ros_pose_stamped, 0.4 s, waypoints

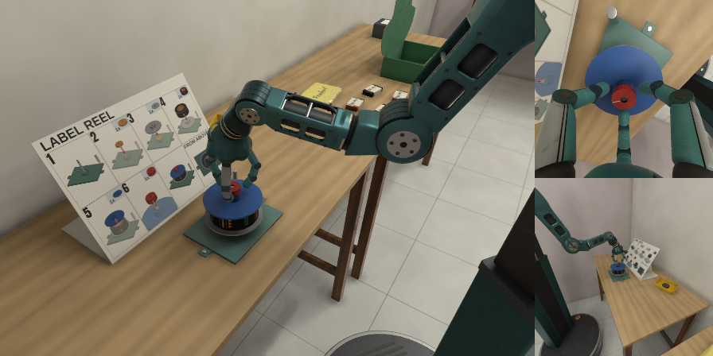R 370 363 124, 0 0 -100, -83 -55 0, 50, tips 0 -33 153, 29 17 152, -29 17 152. Base. Camera -298 531 687, 73 -28 -62, -35 -94 1
pose: {position: {x: 0.3704, y: 0.3630, z: 0.1239}, orientation: {x: -0.881, y: 0.474, z: -0.001, w: 0.001}}
gripper: {position: 0.0505}
thumb: {thumb_x: 0.0000, thumb_y: -0.0334, thumb_z: 0.1525}
index: {index_x: 0.0294, index_y: 0.0170, index_z: 0.1521}
middle: {middle_x: -0.0288, middle_y: 0.0167, middle_z: 0.1523}
base: {forward: 0.0000, left: 0.0000, turn_left: 0.000}

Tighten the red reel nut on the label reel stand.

pose: {position: {x: 0.3706, y: 0.3629, z: 0.1238}, orientation: {x: -0.859, y: 0.513, z: -0.002, w: 0.001}}
gripper: {position: 0.0263}
thumb: {thumb_x: 0.0000, thumb_y: -0.0197, thumb_z: 0.1525}
index: {index_x: 0.0194, index_y: 0.0110, index_z: 0.1521}
middle: {middle_x: -0.0188, middle_y: 0.0106, middle_z: 0.1523}
